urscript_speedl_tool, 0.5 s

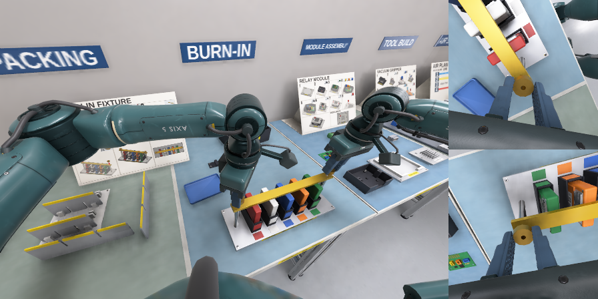R 321 336 339, -5 99 11, -94 -1 -34, 25. L 35 325 231, 1 100 -1, -41 -1 -91, 27. Base. Camera 484, 0 62 79, 100 0 0

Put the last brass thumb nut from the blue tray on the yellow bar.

speedl(in_tool([0.001, 0.000, 0.011, 0.00, 0.00, 0.00]), a=5) # right
rq_move(228) # right
speedl(in_tool([-0.001, -0.002, 0.004, 0.00, 0.00, 0.00]), a=5) # left
rq_move(228) # left
set_base([0.000, 0.000, 0.000])
